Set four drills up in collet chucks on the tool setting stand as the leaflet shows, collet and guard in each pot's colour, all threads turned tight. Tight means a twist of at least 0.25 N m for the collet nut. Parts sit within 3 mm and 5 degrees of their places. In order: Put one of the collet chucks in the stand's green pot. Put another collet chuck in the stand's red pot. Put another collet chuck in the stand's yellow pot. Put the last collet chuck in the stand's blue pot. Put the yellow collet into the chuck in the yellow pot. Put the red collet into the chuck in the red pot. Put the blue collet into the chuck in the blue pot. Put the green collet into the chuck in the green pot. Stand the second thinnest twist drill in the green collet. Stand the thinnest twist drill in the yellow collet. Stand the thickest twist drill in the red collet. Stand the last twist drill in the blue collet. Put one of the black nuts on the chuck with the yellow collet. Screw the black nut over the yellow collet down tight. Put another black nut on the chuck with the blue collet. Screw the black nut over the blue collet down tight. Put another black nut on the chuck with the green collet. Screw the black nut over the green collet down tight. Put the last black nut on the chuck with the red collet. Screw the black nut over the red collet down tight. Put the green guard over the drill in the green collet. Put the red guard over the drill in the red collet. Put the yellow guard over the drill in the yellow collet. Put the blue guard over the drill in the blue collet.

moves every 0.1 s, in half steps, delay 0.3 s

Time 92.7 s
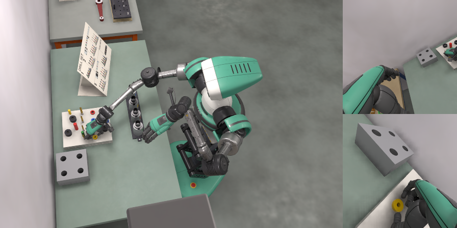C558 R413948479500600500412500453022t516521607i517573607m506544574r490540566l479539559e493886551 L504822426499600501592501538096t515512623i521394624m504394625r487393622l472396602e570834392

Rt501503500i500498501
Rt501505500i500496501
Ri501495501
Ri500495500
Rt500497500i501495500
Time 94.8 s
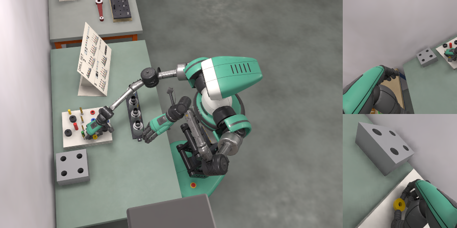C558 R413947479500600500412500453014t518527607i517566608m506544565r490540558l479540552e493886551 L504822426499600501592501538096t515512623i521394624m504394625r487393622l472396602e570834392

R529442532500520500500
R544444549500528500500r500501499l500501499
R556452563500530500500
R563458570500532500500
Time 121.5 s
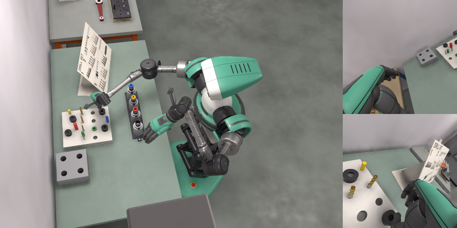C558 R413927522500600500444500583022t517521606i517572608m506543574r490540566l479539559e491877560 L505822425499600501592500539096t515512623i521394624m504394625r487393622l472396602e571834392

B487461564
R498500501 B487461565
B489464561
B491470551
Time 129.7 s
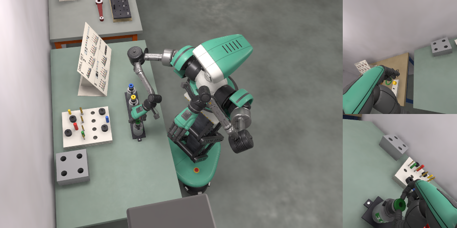C558 R478926496500600500405500468014t517527606i517567608m506545563r490542556l478542551e471878584 L529822432499600500573501568096t515512623i521394624m504394625r487393622l472396602e603834423

Rt500500501i500499500
Rt500499500i500501500
Rt500498500i500502500
Rt500497500i500503500
Rt499497500i499503500
Rt499496500i499504500
Rt500497500m500499505r500499502l501498502
Rm500500506r500498506l500499503
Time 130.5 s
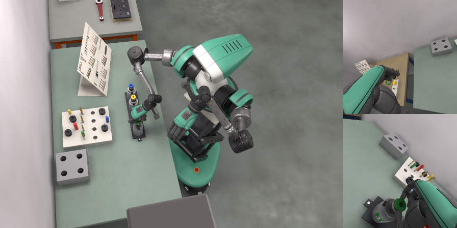C558 R478926496500600500405500468017t517525606i517569607m506545563r490542556l478542551e471878584 L529822431499600500573501568096t515512623i521394624m504394625r487393622l472396602e603834423

Rm500500506r500500505l501498506
R500488500m500500506r500499503
R500466500m500499505r500500502l500500502
R500454500m500499504r500500502l500500502
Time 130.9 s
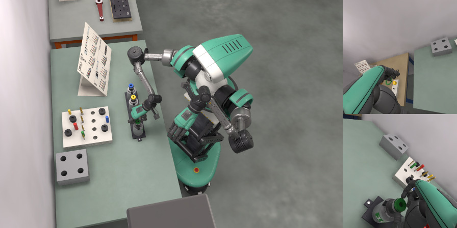C558 R478926496500600500405500468023t516521606i517572607m506544567r490541558l478540553e471878584 L529822432499600500573501568096t515512623i521394624m504394625r487393622l472396602e603834423

R500456500r500500502
R501468502r500500502
Rr500500502l500500501
R500496500r500500502
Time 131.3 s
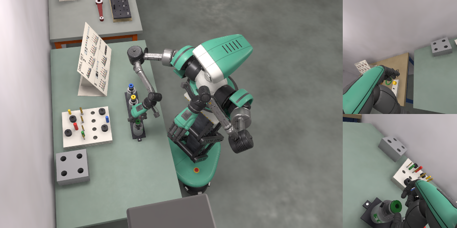C558 R478920496500600500405500468023t516521606i517573607m506544573r490541563l478540557e470876584 L529822432499600500573501568096t515512623i521394624m504394625r487393622l472396602e603834423

Rl501500501
Rr500499501
R500500500t500500501i500501502m500500501
Rt501495509i500508511m499501512
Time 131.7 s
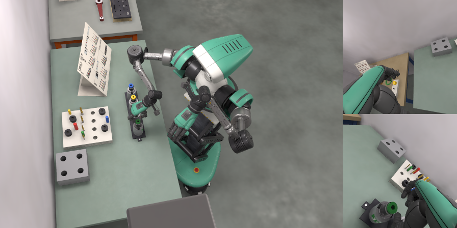C558 R478916496500600500405500468022t516521606i517573607m506544574r490541565l478539559e470875584 L529822432499600500573501568096t515512623i521394624m504394625r487393622l472396602e603834423

Rt501484516i501520517m498514535
Rt502473515i505528513m499537546
Rt499473507i507522505m501557537
Rt499483502m502543518
Rt497493500i503504500m501527502
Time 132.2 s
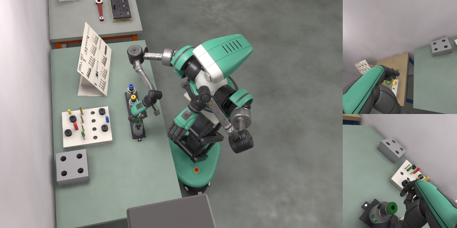C558 R478916496500600500405500468043t518511619i517588623m505548599r490540566l479539559e470875583 L529822432499600500573501568096t515512623i521394624m504394625r487393622l472396602e603834423

Rt498497500i501502500m500512499
hold
hold
R481490499498498501500t500506501i500492501m500492500
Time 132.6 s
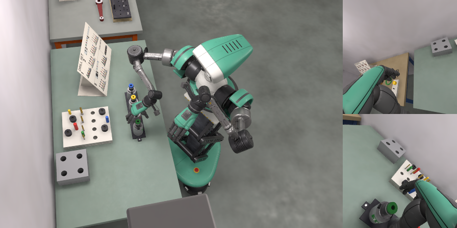C558 R478916496500600500405500468096t516489623i523606624m506601626r490540566l479539559e470875583 L529822432499600500573501568096t515512623i521394624m504394625r487393622l472396602e603834423

R460484498498496501500t500512502i500488501m500488500
R434488496499494498500t500515501i500488500m500488500
R412494494500492500500i500489500m500488500
R400500494500490500500t500506500i500488500m500488500
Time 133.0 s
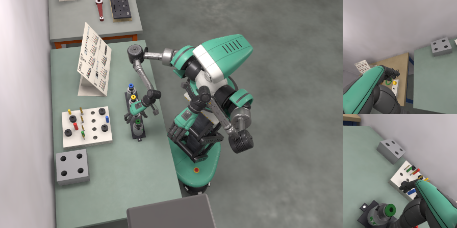C558 R475915496500600500406500467096t515490623i523601625m506601625r490540566l479539559e470875584 L529822431499600500573501568096t515512623i521394624m504394625r487393622l472396602e603834423

R399506495500490500500i500487500m500488500
R399510495498492501500t500501498i500488500m500488500
R398510493498492501500t500507499i500488500m500488500
R398512493498490501500t500511500i500488500m500488500
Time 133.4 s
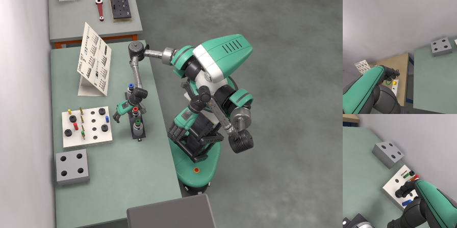C558 R456914494501600500408501461066t515505626i523585625m506586625r490540566l479539559e471873589 L529822432499600500573501568096t515512623i521394624m504394625r487393622l472396602e603834423

R398512493498490501500t500512500i500488500m500488500
R398512493499492503500t500512500i500495500m500495500
R399514492499492503500t500511500i500496500m500495500
R400516494498490501500t500511500
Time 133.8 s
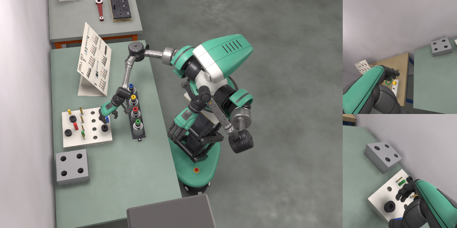C558 R434917493501600500411501455044t515512624i523570625m506571625r490540566l479539559e471873589 L529822432499600500573501568096t515512623i521394624m504394625r487393622l472396602e603834423

R400516494498490501500t500501500
R409518494499492503500t500504499i500496499m500496499r500500499l500500499
R423520493499494503500t500504500i500499500m501500500r500501500l500499500
R444520495499496503500t500504500i500499500m500499500
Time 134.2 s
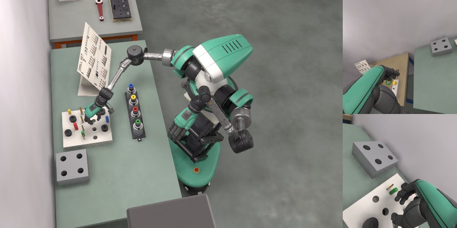C558 R412920491501600500414501449025t515525624i523564625m506564625r490540566l479539559e470874582 L529822432499600500573501568096t515512623i521394624m504394625r487393622l472396602e603834423

R464518497499496503500t500507499i500498500m500498499r500500498l500500499
R483512498t499500500i500501500m500501500r500499500l500500501
Rt500501500l500500501
R500500500t500499501r500500501
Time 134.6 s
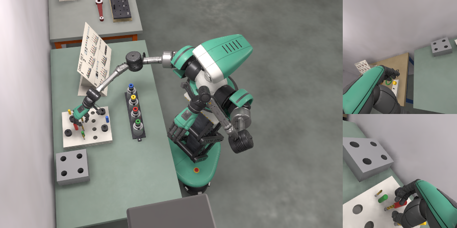C558 R396924490501600500416500445020t515528624i523563625m506563625r490541566l479539559e469875572 L529822431499600500573501568096t515512623i521394624m504394625r487393622l472396602e603834423

R500500500500500500500
hold
hold
R500514500
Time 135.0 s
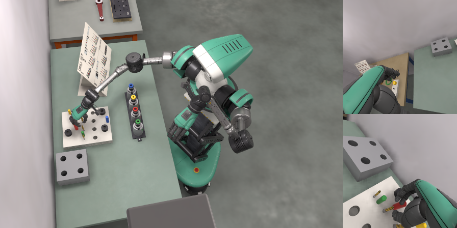C558 R395925490500600500417500444019t515530624i523564625m506564625r490540566l478539560e469876570 L529822432499600500573501568096t515512623i521394624m504394625r487393622l472396602e603834423

R500528500
R500534500
R500532500
R500530500
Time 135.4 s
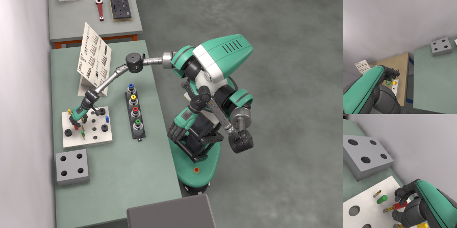C558 R395927490500600500417500444019t515530625i523564625m506564625r490540566l478539560e469876570 L529822432499600500573501568096t515512623i521394624m504394625r487393622l472396602e603834423

R500524500
R500512500
hold
hold
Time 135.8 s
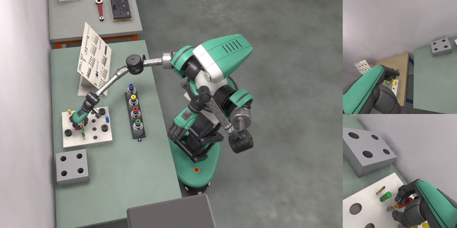C558 R395934490500600500417500444019t515530625i523564625m506564625r490540566l478539560e469879569 L529822432499600500573501568096t515512623i521394624m504394625r487393622l472396602e603834423

Rt500504500i500498500m500497500
Rt500506500i500496500m500495500
Rt500506500i500496500m500495500
Rt500506500i500495500m500495500
Rt500505500i500495500m500495500
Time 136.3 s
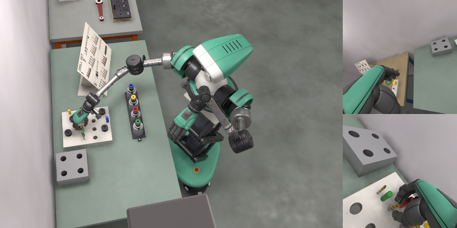C558 R395935490500600500417500444018t515530625i523563625m506564625r490540566l478539560e470880568 L529822432499600500573501568096t515512623i521394624m504394625r487393622l472396602e603834423

Rt500505500i500495500m500495500
Rt500501500i500498500m500495500
Rt500503499m500497500
Rt501508498i499497499m500499499r500500499l501501499
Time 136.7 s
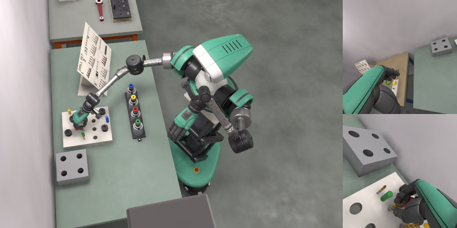C558 R395935490500600500417500444005t515538625i524558626m506557625r490540566l478539560e470880568 L529822432499600500573501568096t515512623i521394624m504394625r487393622l472396602e603834423

Rr500500497l501500497
Ri499496499m500499499
Rt500506498r500500497l500500497
Rr500501498
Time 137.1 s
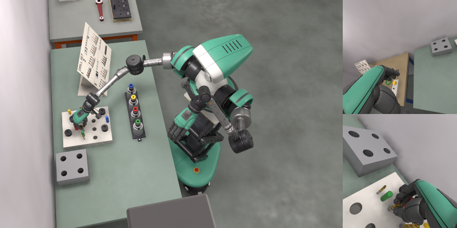C558 R395935490500600500417500444003t515538625i524557626m506554626r490540566l479539560e470880568 L529822432499600500573501568096t515512623i521394624m504394625r487393622l472396602e603834423

hold
hold
R500482500
R500466500r500501499l500501499
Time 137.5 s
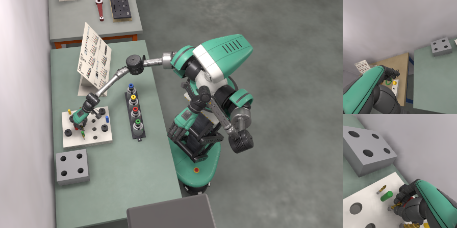C558 R395935490500600500417500444002t515540625i524557626m506554625r490540562l479539556e470880568 L529822432499600500573501568096t515512623i521394624m504394625r487393622l472396602e603834423

R502456499
R506456499
R522454502500502500500
R543456503500504500500
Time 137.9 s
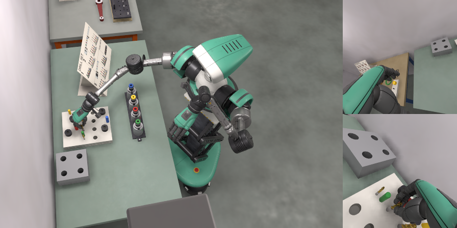C558 R395932490500600500417500445002t514540625i524557626m506554625r490541561l479540556e469878569 L529822431499600500573501568096t515512623i521394624m504394625r487393622l472396602e603834423

R569458505500504500500
R588458506500504500500
R597460505501506497500t502506498i499495498m500498499r500500499
R599462504501506497500
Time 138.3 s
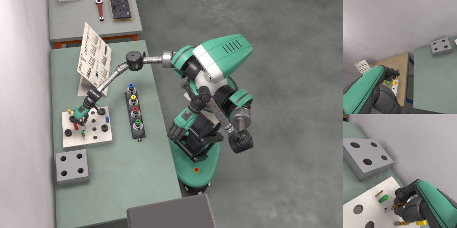C558 R400922490500600500416500446002t514540625i524557626m506554625r490542561l478540555e469875574 L529822431499600500573501568096t515512623i521394624m504394625r487393622l472396602e603834423

R600466503501506497500
R601468505502506499500
R601468505502506499500
R601466505501506497500
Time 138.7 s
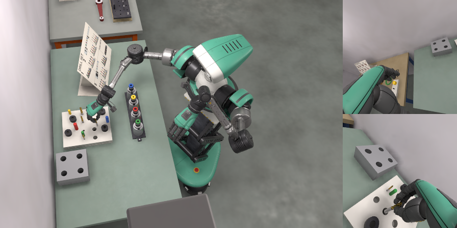C558 R420914491499600500414499449002t515539625i524557626m507554625r490541560l478540555e470872585 L529822432499600500573501568096t515512623i521394624m504394625r487393622l472396602e603834423

R601468505501506497500
R601470505
R603472504501504497500
R601472505501506497500
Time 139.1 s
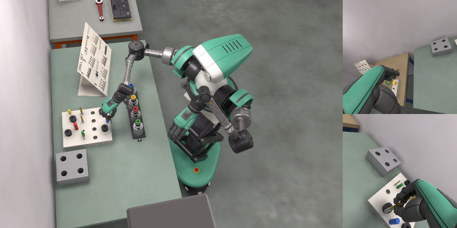C558 R442907493499600500412499453002t515539625i524557626m507554625r490541560l478540555e471870590 L529822432499600500573500568096t515512623i521394624m504394625r487393622l472396602e603834423

R594476504502506499500
R584484503502504499500
R563494501501504497500
R544502501
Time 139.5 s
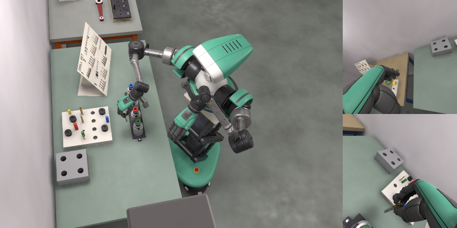C558 R464901494500600499410500457002t515539625i524557626m507554625r490541560l478540555e470869588 L529822432499600500573501568096t515512623i521394624m504394625r487393622l472396602e603834423

R523504501
R507502501
hold
R500498500500500500500
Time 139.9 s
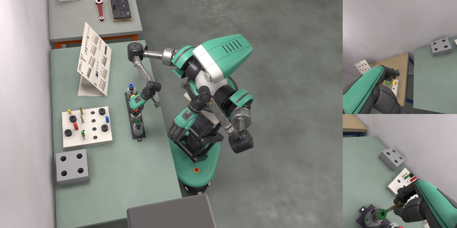C558 R478899495500600500408500460001t515540625i524557626m507554625r490541560l478540555e469869583 L530822431499600500573501568096t515512623i521394624m504394625r487393622l472396602e603834423

hold
hold
R500500500
hold
